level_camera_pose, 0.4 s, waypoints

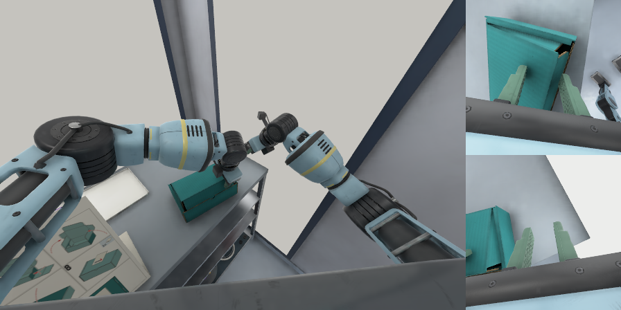R 79 438 519, -32 81 48, 83 0 56, 30. L -37 485 405, -17 95 27, 52 32 -79, 48. Base. Head -5 42. Camera 599, 0 67 74, 100 0 0
R520609380468581548583500556030 L491621351483595527552532421048 B500500500 E500500

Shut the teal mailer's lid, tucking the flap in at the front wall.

R520610380 L491622351488597519554523419048
